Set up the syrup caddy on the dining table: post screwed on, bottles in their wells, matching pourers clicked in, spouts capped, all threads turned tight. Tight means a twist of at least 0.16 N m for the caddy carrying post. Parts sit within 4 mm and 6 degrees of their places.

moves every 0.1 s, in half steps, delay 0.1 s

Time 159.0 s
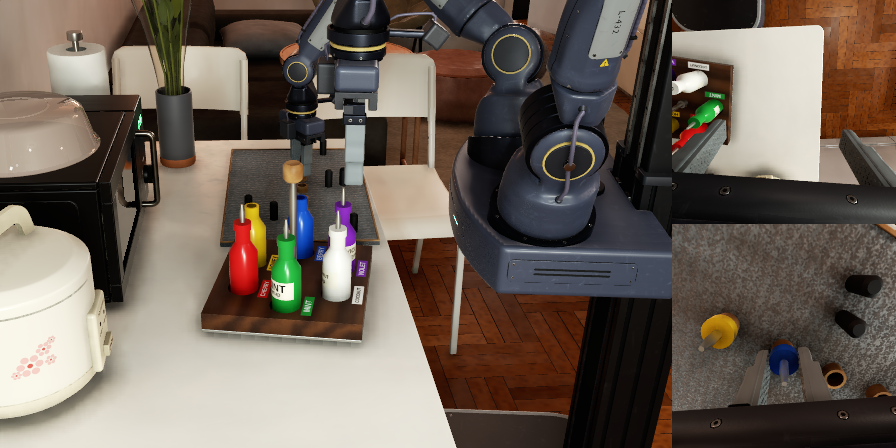C527 R485679670500600500558500419026e526555662 L505597479500600500496500400110e581522492

R500436486
R502426472
R501424448
R502430426
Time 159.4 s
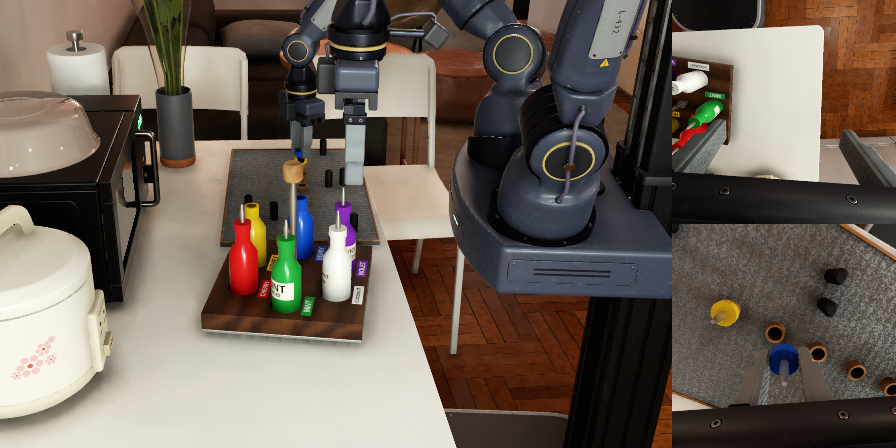C527 R485666665500600500558500418026e531547659 L506597479500600500496500400110e581522492

R502438411
R503444406
R505450400
R506456398
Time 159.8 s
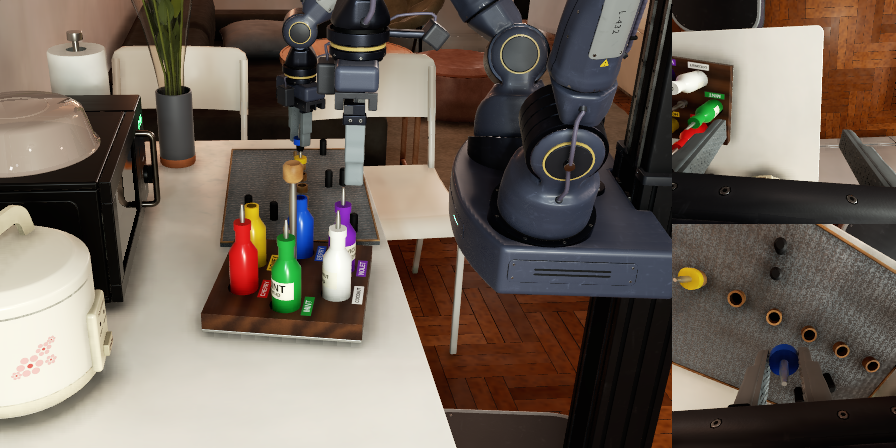C527 R485654647500600500558500418026e536537650 L505597479500600500496500400110e581522492

R506460398
R506462396
R505462400
R505460400500502500500
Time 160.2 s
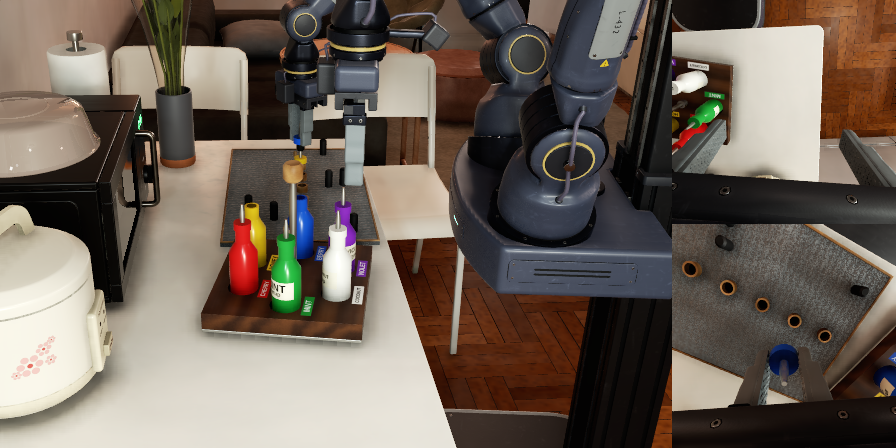C527 R486645625500600500558500419026e539532641 L505597479500600500496500400110e581522492

R506456398
R506458398
R504460398
R504466396
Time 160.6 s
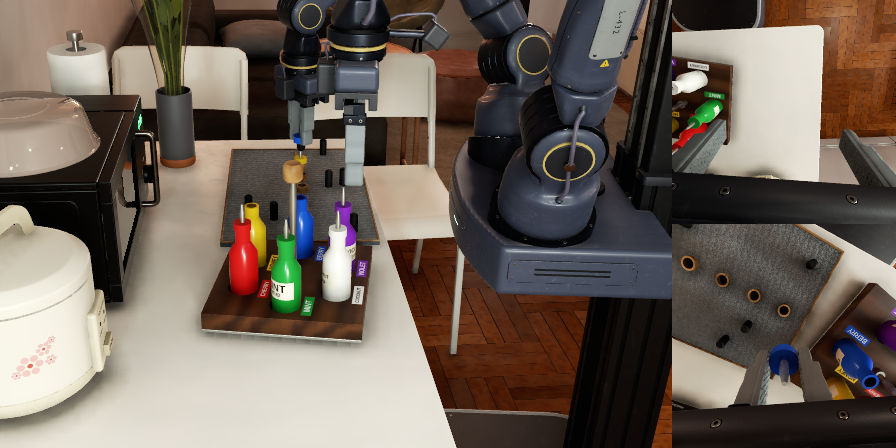C527 R486637604500600500557500418026e541529632 L506597479500600500496500400110e581522492

R504478398
R506492398
R505514406
R505532420
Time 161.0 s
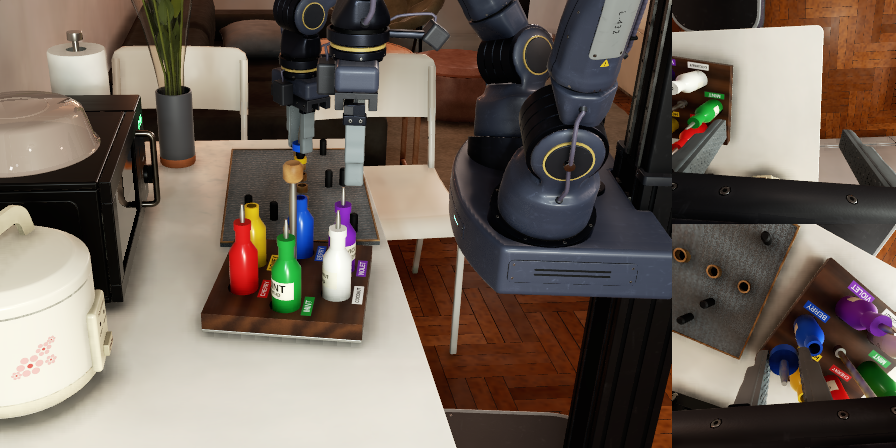C527 R487633582500600500557500418026e539529621 L505597479500600500496500400110e581522492

R503538450
R503534478
R501520496
R502506502
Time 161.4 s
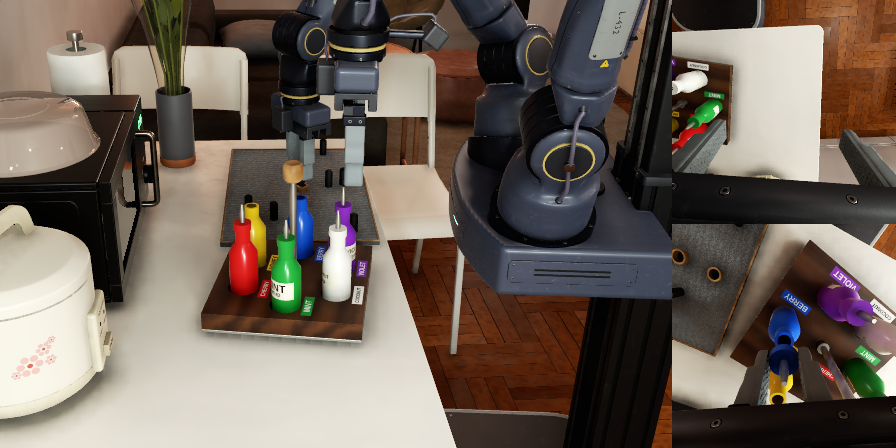C527 R487641572500600500557500418026e534533613 L505597479500600500496500400110e581522492

hold
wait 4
R501498504
hold
hold
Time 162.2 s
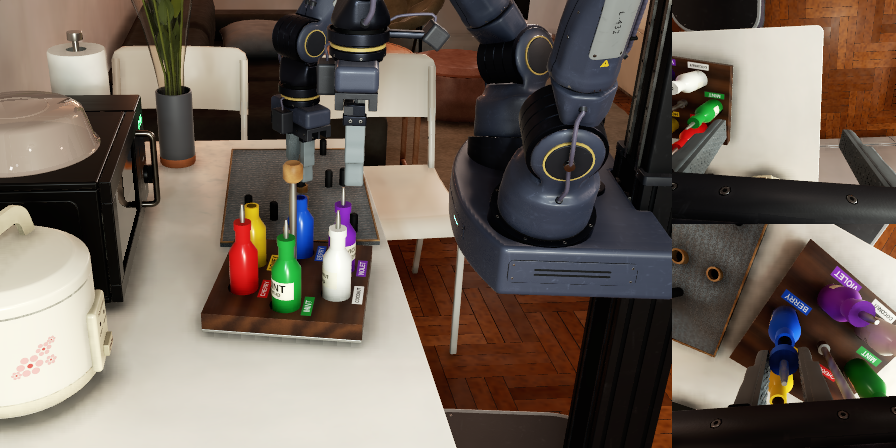C527 R487641573500600500557500418026e534534613 L505597479500600500496500400110e581522492

hold
R502510498
R502520498
R502528498
R504528501
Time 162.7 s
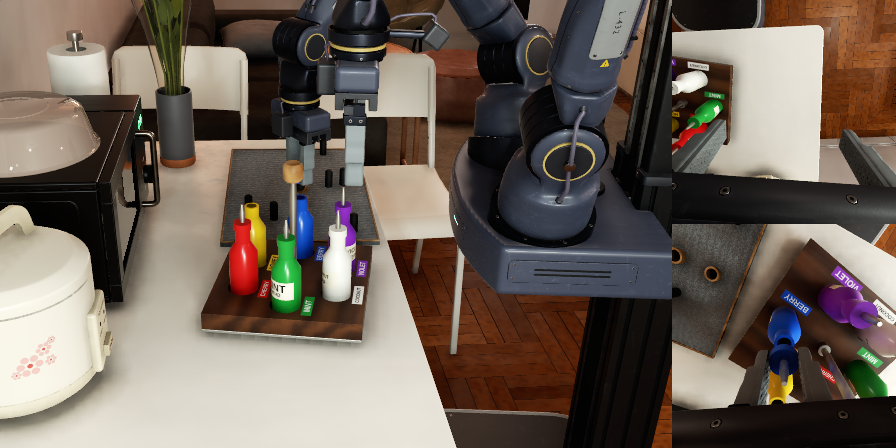C527 R487643572500600500557500418026e533535612 L505597479500600500496500400110e581522492

R504524503
R502522502
R502518502
R502514502
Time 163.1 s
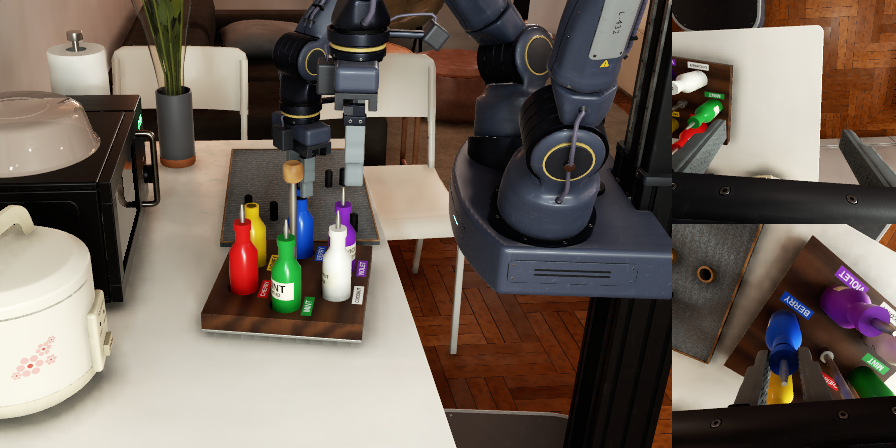C527 R487649572500600500557500418026e530537610 L505597479500600500496500400110e581522492

R502512502
R502516502
R502520502
R502526502
